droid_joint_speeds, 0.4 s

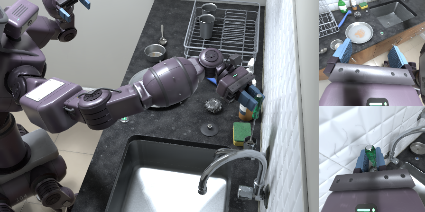R joints -4 113 37 66 -146 75 75, 622 -838 410, 14 -96 -23, -99 -14 0, 21. L joints 79 28 0 143 -103 94 14, 491 35 316, 24 -90 -37, -97 -21 -11, 94. Torso joints 121. Camera -43 -1399 1210, 38 61 -69, 83 -56 -3

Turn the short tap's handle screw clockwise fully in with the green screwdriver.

[-0.63, 0.59, -0.17, -0.66, 0.62, 0.25, 0.37, 0.99, 0.00, 0.00, 0.00, 0.00, 0.00, 0.00, 0.00, 0.00, 0.000]
